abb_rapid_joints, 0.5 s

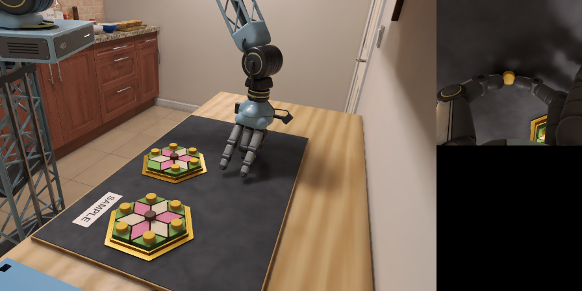R joints 0 60 -24 91 35 37 78, 750 -210 25, 0 -1 -100, -50 -86 1, 15, tips 0 -21 159, 30 122 159, 0 17 161, -30 125 156. Torso joints 672. Camera 610 -1038 478, 4 89 -46, 100 -2 5
MoveAbsJ [0.1,59.8,-24.2,91.4,35.5,36.7,77.6], vmax, fine, tool0;
g_MoveTo 15.0;
Set_thumb [0.0,-20.9,158.7];
Set_index [30.3,122.0,159.5];
Set_middle [0.0,17.4,160.8];
Set_ring [-30.3,125.1,156.4];
Set_torso [671.8];

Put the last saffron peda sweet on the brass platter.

MoveAbsJ [0.0,59.3,-24.3,91.7,35.4,36.8,77.6], vmax, fine, tool0;
g_MoveTo 0.1;
Set_thumb [0.0,-18.9,156.7];
Set_index [30.3,117.5,163.2];
Set_middle [0.0,13.1,158.4];
Set_ring [-30.3,112.0,166.6];
